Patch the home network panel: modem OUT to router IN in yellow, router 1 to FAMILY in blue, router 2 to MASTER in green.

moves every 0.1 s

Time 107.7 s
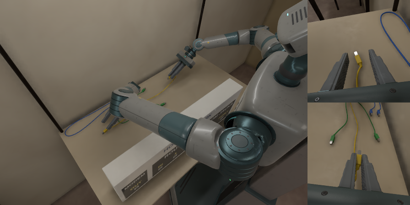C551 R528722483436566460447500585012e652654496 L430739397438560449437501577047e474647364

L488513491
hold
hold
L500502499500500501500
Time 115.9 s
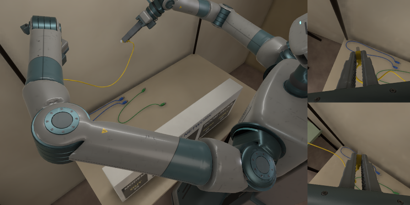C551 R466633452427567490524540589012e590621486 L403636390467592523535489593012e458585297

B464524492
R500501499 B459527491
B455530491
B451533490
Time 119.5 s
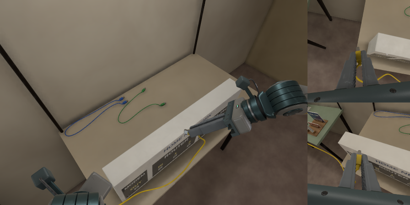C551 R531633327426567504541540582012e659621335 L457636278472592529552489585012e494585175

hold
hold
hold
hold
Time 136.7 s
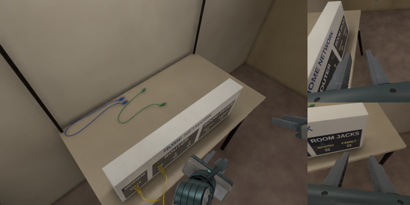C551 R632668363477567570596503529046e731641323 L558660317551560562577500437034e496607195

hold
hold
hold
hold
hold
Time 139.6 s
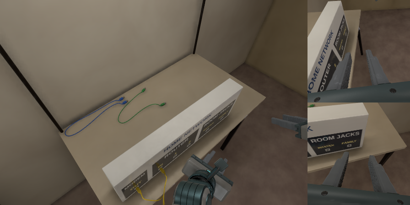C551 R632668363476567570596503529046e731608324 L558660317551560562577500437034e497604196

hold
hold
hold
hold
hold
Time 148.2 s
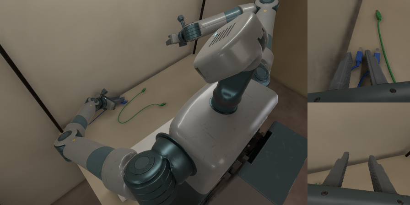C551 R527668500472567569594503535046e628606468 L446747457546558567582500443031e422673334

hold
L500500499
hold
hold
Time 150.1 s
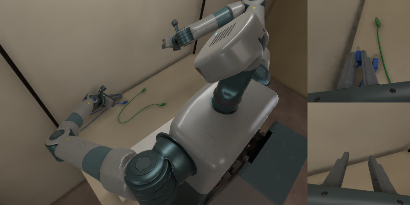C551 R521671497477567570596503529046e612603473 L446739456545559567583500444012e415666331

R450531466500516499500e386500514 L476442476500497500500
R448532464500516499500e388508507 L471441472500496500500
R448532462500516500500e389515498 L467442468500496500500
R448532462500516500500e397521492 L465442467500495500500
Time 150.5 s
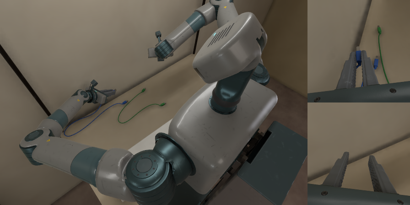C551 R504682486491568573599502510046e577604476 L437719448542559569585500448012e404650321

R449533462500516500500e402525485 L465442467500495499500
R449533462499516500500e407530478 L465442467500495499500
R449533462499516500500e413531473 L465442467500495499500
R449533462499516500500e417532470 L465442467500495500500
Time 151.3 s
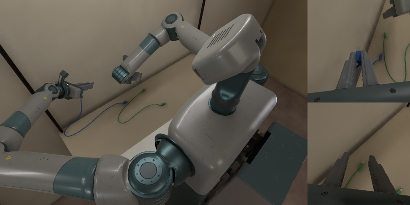C551 R472703463518568571597500475046e524622459 L415684428535558574590500457012e394626295

R464552473500511501500e450540457 L486476487
R469560476500510501500 L493486493
R472564479500509501500
R474565480499509500500
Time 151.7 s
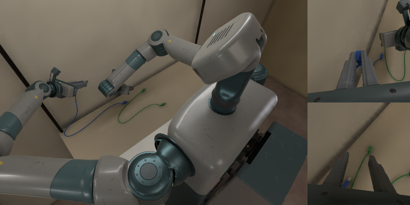C551 R461720455527568568593500463046e510635445 L411678425533558574591500459012e394623291

R477561482499508501500 L501499499
R480554484500506501500
R485542488500504501500
R490530492500503501500
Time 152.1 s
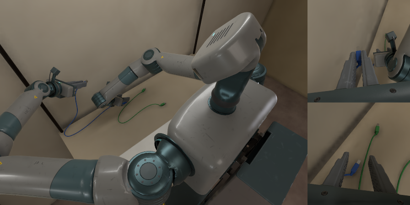C551 R454738450533569565589499455046e502650431 L411678425533558574591500459012e394622291

R495518496
hold
hold
hold
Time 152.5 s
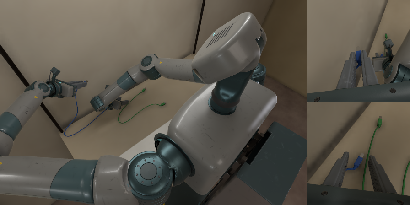C551 R452742449534569564589500454046e500653427 L411678425533558574591500459012e394622291

R501501500
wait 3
R502500501 L503500501
L503500502
hold
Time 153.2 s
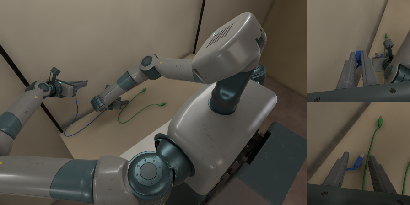C551 R452742449534569564589500454046e501653427 L411678425533558574591500459012e394622291

R502500501
hold
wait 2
R501501500500502500478
R500501501500505500500
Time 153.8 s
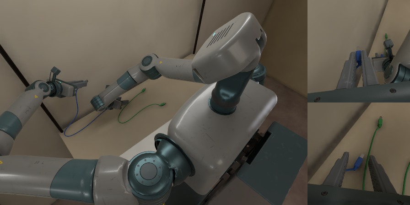C551 R452742449534569564589500454038e501653427 L411678425533558574591500459012e394622291

R500502501500509500500
R501504501501511500500
R502506500501510500500
R502507499
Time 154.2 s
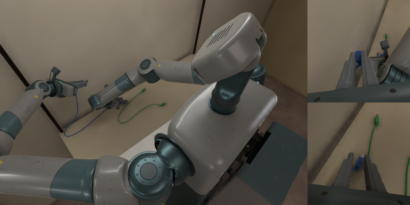C551 R452743450539569561584500446024e499656423 L411678425533558574591500459012e394622292

R502508500
R502508500
R502508500
R502508500
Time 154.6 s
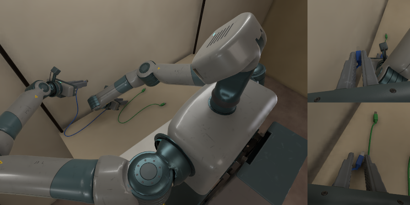C551 R452745450542568560582500443024e498658420 L411678425533558574591500459012e394622292

R502508499
R502508499
R502500500
R501500499
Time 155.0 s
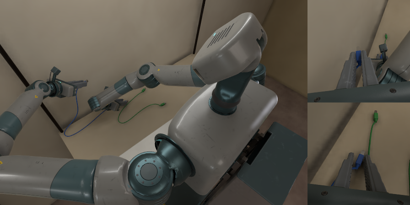C551 R452746449542568560582500443024e498659419 L411678425533558574591500459012e394622292

hold
hold
hold
hold
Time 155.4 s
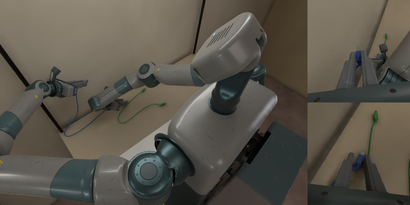C551 R452746449542568560582500443024e498659419 L411678425533558574591500459012e394622292

R501501499500500501476
hold
hold
hold
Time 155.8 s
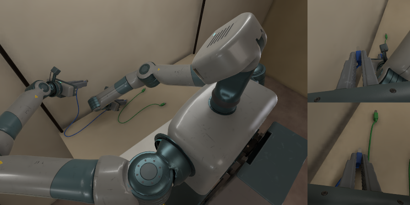C551 R452746449542568560582500443012e498659419 L411678425533558574591500459012e394622292

hold
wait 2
R503495501 L500494497499499499500
R504489502 L498488494499497498500
R507477505 L495476488498494497500
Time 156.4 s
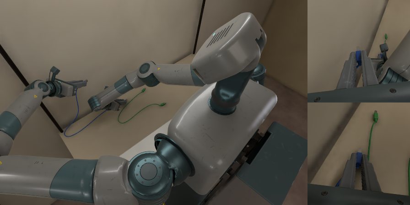C551 R452746449541568560582500443012e498658421 L411677425533558574591499460012e394621291

R510467508499499501500 L492467482496492495500
R514455512498496502500 L489460478495490494500
R518446516497493503500 L488459476494489493500
R521439520496489504500 L487463477494488493500
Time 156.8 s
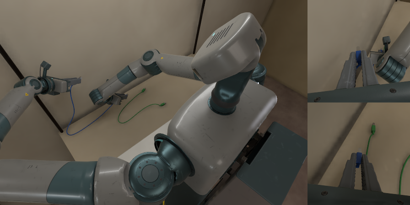C551 R455733453538570561584501446012e503648434 L407666419529560575595492469012e394613284

R523436523495486505500 L489469479495488492500
R525434525494483505500 L489473481495489493500
R525434525494482506500 L489476481495489493500
R525434525494481506500 L489477482495489493500e504479486
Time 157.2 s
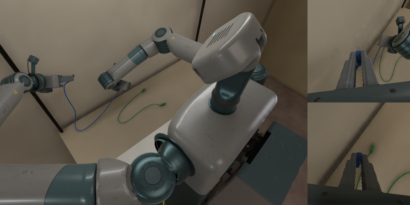C551 R462713460523575562592504461012e517630453 L403656412525562575597483482012e394606277

R525434524494480506500 L489478482495489493500
R525433524494480506500e567444539 L489478482495489493500
R526433524493480507500e572446534 L489478482495489493500
R526433524493480507500 L489478482495489493500
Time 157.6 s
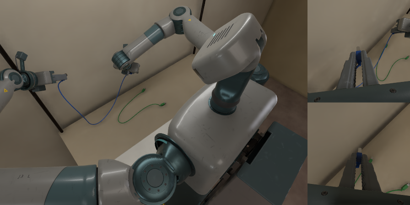C551 R469693468504580560598509482012e538613467 L399649407521564574597475495012e396600272

R526434524493480507500 L489478482495489493500
R526436524493480507500 L489479482495489493500
R526438524494479507500 L488479482495489493500
R526441524493478508500 L488480482495489493500
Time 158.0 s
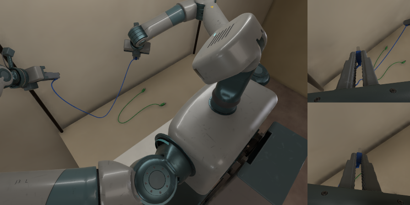C551 R477672475486584552599516502012e563601474 L395643401517566573594467508012e398596267

R527444524493477508500e587485506 L487480482494489493500
R527447525493477509500e585490501 L486480481494489493500
R528448526493476509500e581495497 L485481481494489493500
R528449526493476509500e575501494 L485481480495488493500
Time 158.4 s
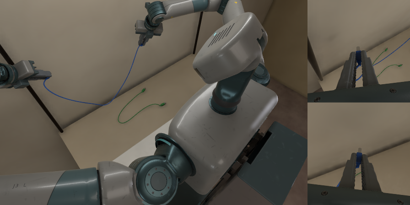C551 R484657482469586541595524522012e590597475 L391637396514569571590461519012e399592264

R528449525492475509500e566505492 L485481480495488493500
R528449524492475509500e556506491 L485481480495488492500
R528450524493476509500e545505491 L485481480495489492500
R527453522493478509500e534504492 L486482482495489493500
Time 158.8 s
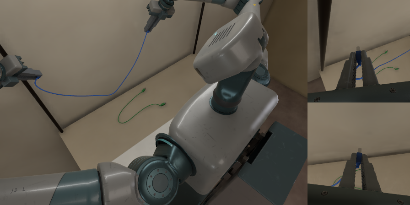C551 R492642490453585523583535543012e610599473 L386631390511571569584456532012e401589261

R524458519494480508500 L487484483495491494500
R519467515496484507500 L490488487496492496500
R514476510497488505500 L493491490497495497500
R508486505
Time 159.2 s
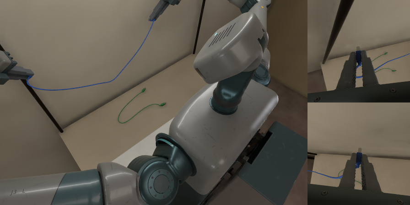C551 R500628497442581506569545557012e617600471 L382626385509574566576452543012e402586259

L498498496499498499500
R502498500
hold
hold
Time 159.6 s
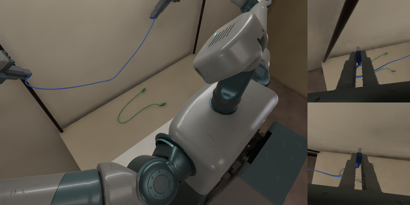C551 R500626497441581504567546559012e617600471 L381625385508575566575452545012e402586259

hold
hold
hold
L500500498
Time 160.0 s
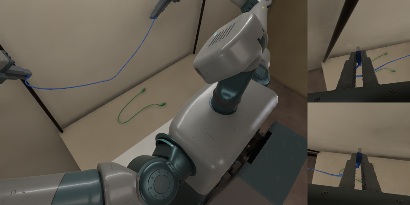C551 R500626497441581504567546559012e617600471 L381625385508575566575452545012e402586259

hold
hold
hold
hold
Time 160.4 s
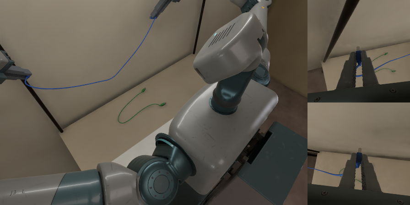C551 R500626497441581504567546559012e617600471 L381625384508575566575452545012e402586259

L501501499
B498500500
B494498500
R501500498 B487496499
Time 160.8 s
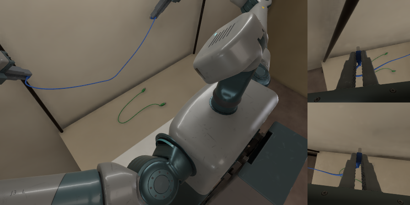C551 R501627497441581504567546559012e618600470 L381626384509575566575452545012e403586259

B480494498
B473493498
B467491498
B460489497
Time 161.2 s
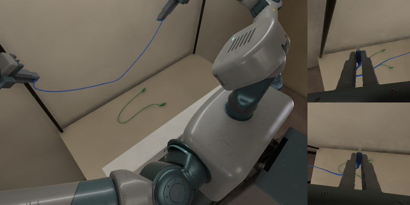C551 R512626492441581504567546558012e629600464 L392625379509575566575452545012e413586253

B454488496
B449487496
B445485496
B441483495
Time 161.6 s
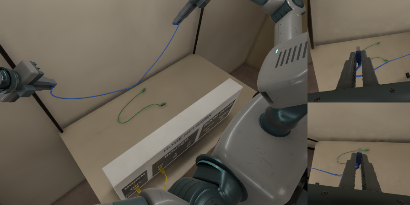C551 R533626481441581505568546557012e650600453 L412625370510575566576452544012e431586244

B437483495
B434482495
B431482495
B430481494
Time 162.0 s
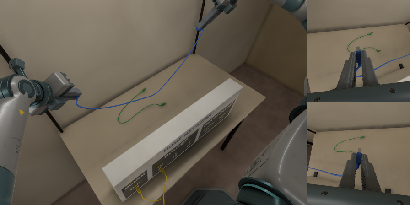C551 R561626467441581506569546556012e677600437 L438625358511575566577452543012e455586232

B429481494
B429481495
B429481495
B430481495
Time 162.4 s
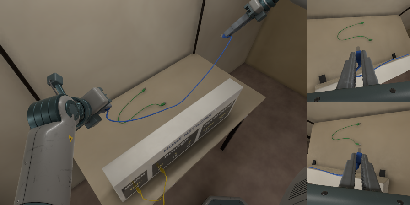C551 R590626452441581507570546555012e706600420 L466625345512575565577452541012e481586218

B432481495
B434482495
B437483495
R500501499 B441485495
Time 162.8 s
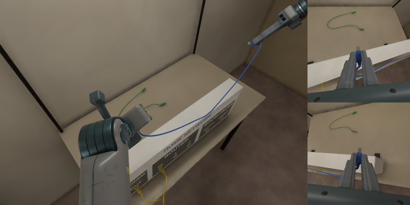C551 R618626437441581507570546554012e733600403 L492625332512575565578452540012e505586205

B446486496
B451487496
B456488497
B462489497
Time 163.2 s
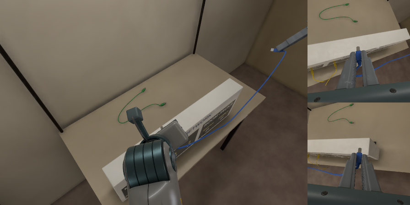C551 R637626426442581508571546554012e753600390 L509625322513575565578452539012e523586195

B468491497
B475493498
B482495499
B489497499
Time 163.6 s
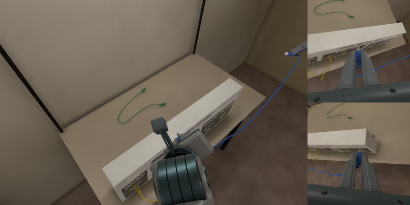C551 R650626419441581509571546553012e764600383 L522625316513575565579452539012e532586190

hold
hold
hold
hold
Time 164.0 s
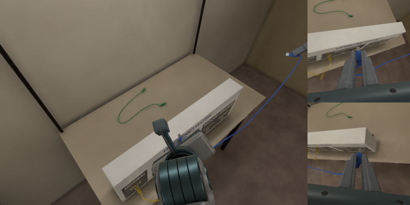C551 R650627418442581508571546553012e765600382 L522626316514575565579452539012e533586189

hold
hold
hold
hold
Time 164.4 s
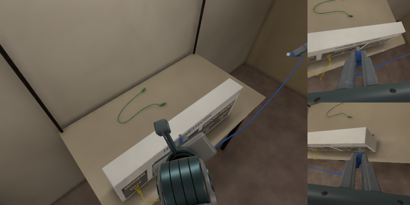C551 R651626418442581509571546553012e765600382 L523625315514575565579452539012e533586189

hold
hold
hold
hold
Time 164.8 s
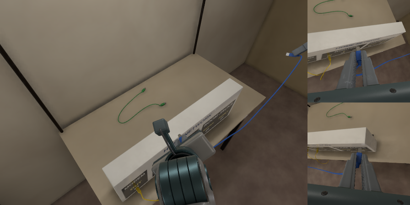C551 R650626418442581509571546553012e765600382 L522625316514575565579452539012e533586189

hold
hold
R501500499
hold
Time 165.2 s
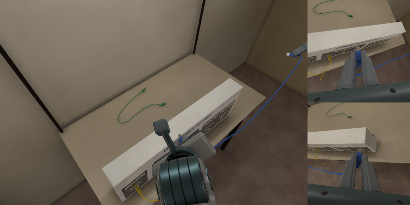C551 R651626418442581509571546553012e765600382 L522625315514575565579452539012e533586189

hold
R499506497499500501500 L503505499501500499500
R497513495498500503500 L504512500503499497500
R493526492496501506500 L507525502506499493500
R490537489494501509500 L509536504509498490500
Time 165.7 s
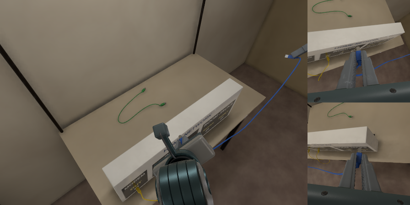C551 R650628417441580508571547552012e766602382 L523627316515574566578450538012e532588188

R486549485492501511500 L512549505512498486500
R483558483491501514500 L514557506514497484500
R481564481490501515500 L515563506515497482500
R481566481490501516500 L515565507516497482500e494553492
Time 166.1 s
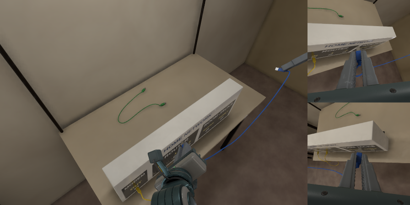C551 R644646413430572501564561546012e770611381 L527644318524560576567433532012e530602183

R482564481490501515500 L514563506515497482500e496551493
R484561482490501515500e504527499 L513560506515497483500e496551497
R484560483490502514500 L513559505514496484500e499552500
R484561483490502514500 L512560505515496483500e500556503
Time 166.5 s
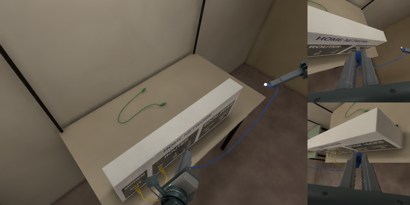C551 R639665407420559494553576538012e773621380 L532663321532542585552417521012e529618182

R484561483491502514500 L512561505515496483500e502559506
R484560484491501514500 L511560505514496484500e504560508
R485559485491501514500e489544500 L511557505514496484500e507562510
R484558485491502514500e487548498 L510556505514496485500e510565511
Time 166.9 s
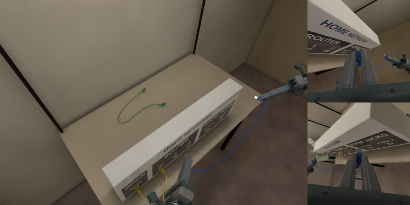C551 R634681403413548490543585530012e771633381 L535679322535525590538408511012e530636184

R484558485491502514500e485553496 L510557505514495484500
R482560487491504514500e484563491 L509560507513493485500
R480562489491506515500e481571486 L508563510511490485500
R478564493492509516500e479579479 L506565515508487487500
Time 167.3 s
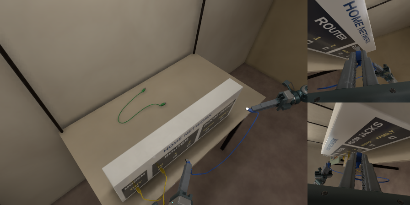C551 R627702398406531488529594519012e766651379 L538700325532504595520402498012e535657188

R476563497492512517500e476586470 L504566519504483488500
R475563501493515517500e473594459 L502567522501480489500
R474562504493517517500e467597448 L500567525499478490500
R475558507493517515500e462589446 L498563525498479491500
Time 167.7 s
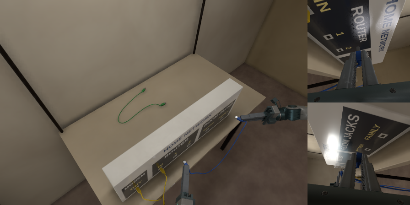C551 R619721397401514498513599508012e758678368 L539720332514498599508400497012e545679193

R476551511494515513500 L495555526498481492500
R478539513495512510500 L492542524498485494500
R480526514497508507500 L491529522498490496500
R483514512498505504500 L491516518499494498500
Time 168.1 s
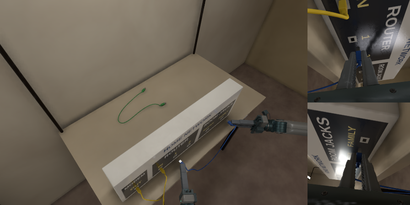C551 R612735401401502511502600501012e745697355 L537735340496499600501400499012e556693200

R488507510 L492508513
R493502506 L494503508
R497500504
hold
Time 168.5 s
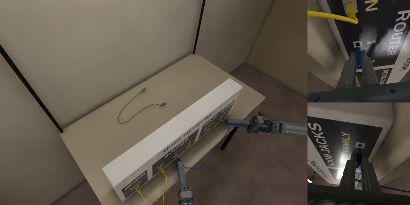C551 R609737404401500513500600500012e741699354 L534737343494500600500400500012e557695204

hold
hold
L501500500
L501500500
